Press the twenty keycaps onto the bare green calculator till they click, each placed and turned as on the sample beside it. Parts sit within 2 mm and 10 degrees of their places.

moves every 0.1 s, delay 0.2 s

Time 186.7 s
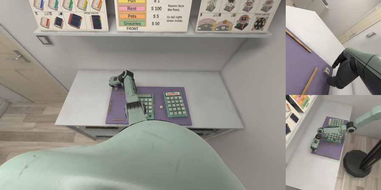C558 R436713405494596527401491511021t520529649i520584650m508553590r487548580e488638310

R500508500t500509500i501492500
R500504500t500505500i501492500
Rt500505500
Rt500504499
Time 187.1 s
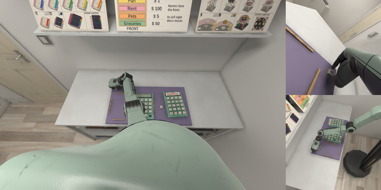C558 R434718405494596527401491510014t520533649i520580650m508553590r487548580e487637312

R499502501t500507498i500496499m500500499r500500499
R500498500t501514496i501490497m500500496r500500497
R500491500t502518495i502485495r500500496
R500480500t502511498i502489497m500500496
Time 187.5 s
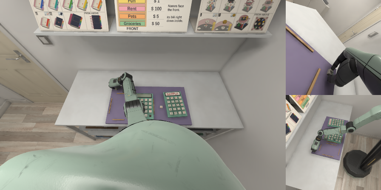C558 R434718406494596527401491511010t519534649i521575650m508553590r487548580e487637313

R501471500500501500500t501506499i501493498m500500496r500500496
R503475498500507500500t501507499i501492498m500500496
R506484497500514500500t501509498i501491498m500500496r500500497
R512493495499517500500t501511497i501490497m500500496r500501497
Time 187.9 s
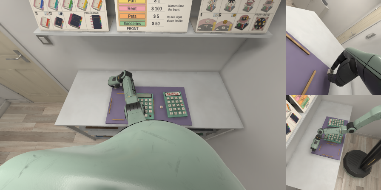C558 R435710405494596527401491511007t519538649i521574650m508553584r487548575e488640309

R516497494500517500500t501512496i502488496r500501497
R514497495500516500500t501513496m500500497r500501497
R509496496500515500500t501514496i502487496m500500497r500501497
R504497498501510500500t502515496i502486496m500501497
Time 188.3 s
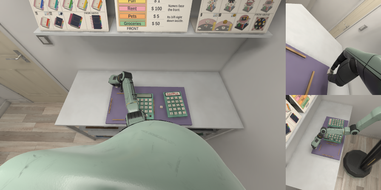C558 R440705403501596528406491534007t519538649i521573650m508553580r487549571e490648298

Rr500501498
Rt502513496i502488496r500502499
Rt501508498i501492497m500500499
Rt501506499i501494498 B499500500
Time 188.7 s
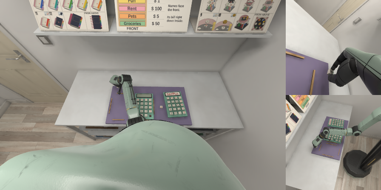C558 R442704402504596528412490547007t519538648i521573650m508554576r487550568e491651293

R500500500m500500501 B492500500
B479500500
Rr500499501 B466500500
B456500500
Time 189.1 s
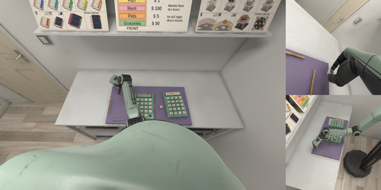C558 R442704402504596528412490547008t519537649i521574650m508554576r487552568e490651292

B452500500
B455500500
B462500500
B474500500
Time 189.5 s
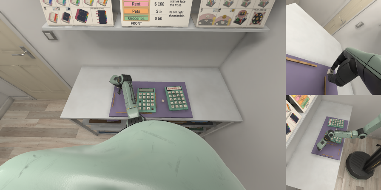C558 R442704403504596528412490547008t519537649i521574650m508554577r487551568e491651294

B488500500
R501502503499500500500
R501502503
hold
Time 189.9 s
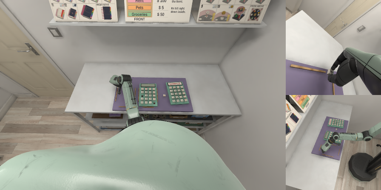C558 R442704403505596528412490547008t519537649i521574650m508554577r487551568e491651294

hold
hold
R500499499500508500500
R501501500500516500500
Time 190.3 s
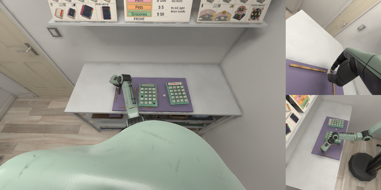C558 R442704402505596527412491547008t519537649i521574650m508554577r487551568e490650293

R502501500500518500500t502508498i501493498
R503500498500518500500t502510498i501491498
R505499497500519500500t502511497i501490497m500500499r500501499
R506499497501519499500t502513497i502488497
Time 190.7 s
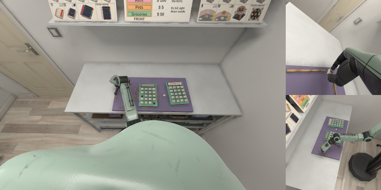C558 R443704402509596526423491563008t519537649i521574650m508554577r487551568e489652290

R508499497501518499500t502513496i502486496
R509499497500518500500t502515495i503485495
R512499496500519500500i502486495
R513499495500518499500t501514496
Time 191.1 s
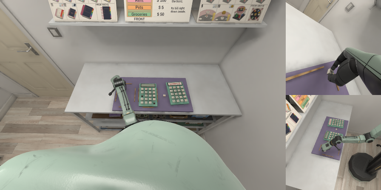C558 R446704401516596523441491580007t519538649i521574650m508554576r487552568e488654286

R514499495500518499500t502514496
R516499495500519499500
R517499494500518499500
R518499493500518499500
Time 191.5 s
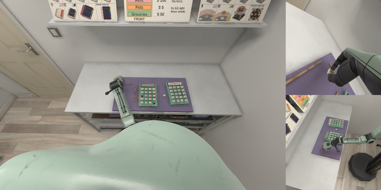C558 R452704399522596517469491595007t519538648i521573650m508554576r487552568e487655283

R519499493500519500500
R520500494499519500500
R520500494499518499500
R519500494499518499500
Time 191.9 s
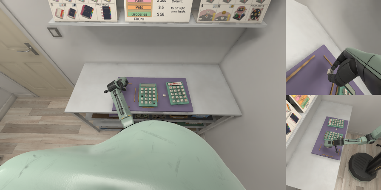C558 R460703396525596510497490599007t519538648i521573650m508554576r487552568e486656282

R519500493499518499500
R520500493499518499500
R520500493500519499500
R519500494500519499500
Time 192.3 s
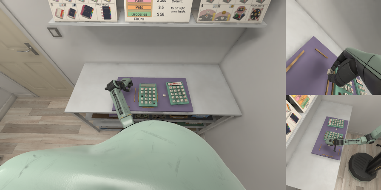C558 R469703393527596502525491596007t519538648i521573650m508554576r487552568e486655283

R519501494499518500500
R520501494499518500500
R520501494499519499500
R520501494499519499500
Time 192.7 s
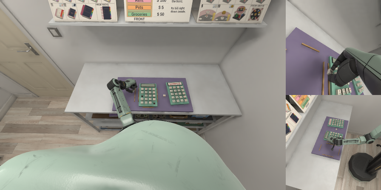C558 R478703390526596495551491586007t519538648i521573650m508554576r487552568e485654286

R519501494499518500500
R518501494500518500500t501512497i502488497
R516501495500518500500t501514496i502486496
R514501496499518500500t501512496i502488496
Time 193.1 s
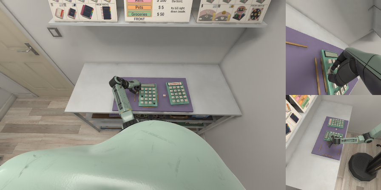C558 R486704386524596487573491567007t519538648i521573650m508554576r487552568e485651290

R513500497499518499500t501514496i502486495
R512501496499518499500t502515496i503485495
R510501497500519500500
R509501498500519500500
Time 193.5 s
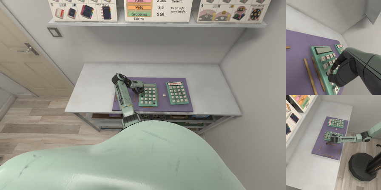C558 R493704384519596481589491545007t519538648i521573650m508554576r487552568e485648297

R508502498499518500500
R505504498499518500500
R504505499500518500500
R503506500500517500500
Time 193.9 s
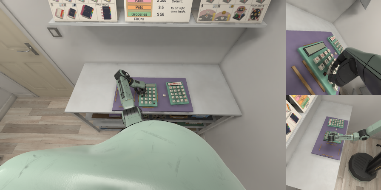C558 R497705383513596476598491517007t519538648i522573650m508554576r487552568e485642305

R501504500500510500500
hold
Rt503513496i501488496
Rt502508498i500493498
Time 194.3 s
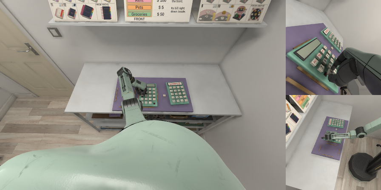C558 R497707382507596474599491494007t519538648i522573650m508554576r487552568e484634314

R501501500t502506499i500494499
R501505501
R501510502499500501500i501493498m500500501
R501510501r500499501
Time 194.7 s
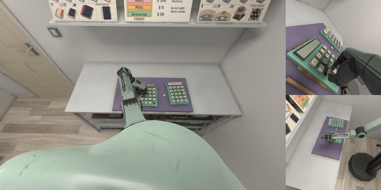C558 R498707382507596474599491494008t520537649i521574650m508554576r487552568e484634314

R500507500t501505499i501495499
R499504500501500500500t500502500i500499500m500500499r499500500
R500502500t500501500i500501501m500500499r500501499
R500501500t500500499i500501500
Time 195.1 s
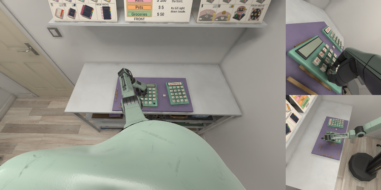C558 R498711383507596473599492494008t520537649i521573650m508554577r487551568e484632316

Rt500500499i500502500
R499500500t500499500i500503500
R499498499t500497500i499505500
R502492499t500493500i499509500m500499503r500498504
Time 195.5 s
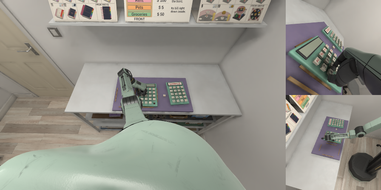C558 R498711383507596473599491494009t520536649i521574650m508554576r487552567e484632316

R506487500t500494500i498510500m500499505r500499506
R514491499t500497500i499505500m500499510r500499506
R520499498m500499509r500499507
R515506499i500498500m500498505
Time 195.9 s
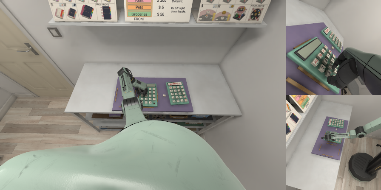C558 R498708383507596474599492494019t519530649i520583650m508553578r487551571e485634314

R506509500m499499504r500498505
R502503500m499500503
R503499498r500499502
R503503499
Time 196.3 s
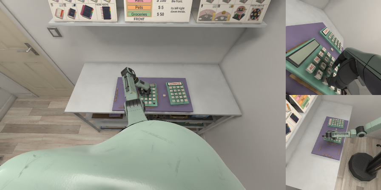C558 R504709383506596474600492494019t518529649i520584650m508551587r487549578e487636314

R501508500t501501500m500501501
R500508499t503501500
hold
R501507498t505501500
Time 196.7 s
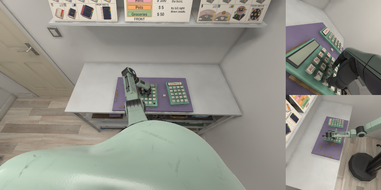C558 R505708383506596474600492494019t517529649i520583650m508551589r487548579e488636314

hold
R501505498t506500501
R501499498
R502492499t504501501i500497500
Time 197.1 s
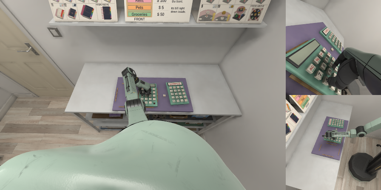C558 R505709383505596474600493494019t517530648i520583650m508552589r487548580e488636314

R507489500503501499500t501503499i501496499
R515490500506501499500t498507498i501492498m500500498r500500498
R529494499506502499500t498501500i500499500m500501500r500500501
R542496500506502499500m500500501r500500501
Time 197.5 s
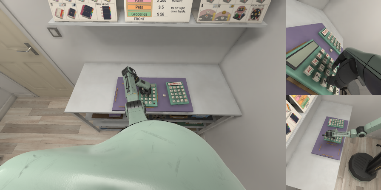C558 R506706382506597475600492494017t521530649i520581650m508552589r487548580e489638311

R549499501507501499500r500500501
R551500502507501499500m500500501
R550503502507501499500
R545506501507501498500
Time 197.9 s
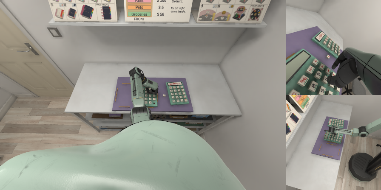C558 R523704383506599485599492491016t519532649i520580650m508552590r487548580e497644305

R533513500507502498500
R520517500507502499500
R509512500
hold
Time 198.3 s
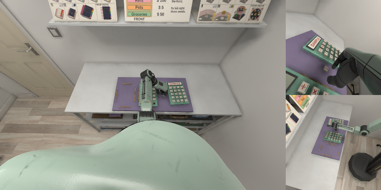C558 R542707384507600495599492488016t519531649i520581650m508552590r487548580e504647301

hold
R506506503501500499500
R513512506501500498500
R511514504
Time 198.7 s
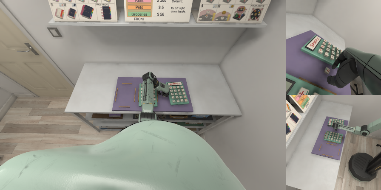C558 R545710384508600498599492487016t519531649i520581650m508552590r487548580e505648299

R506514502t500503500i500498500
R502512500t500507500i501494500
R500508499
Rt500506500i501494500
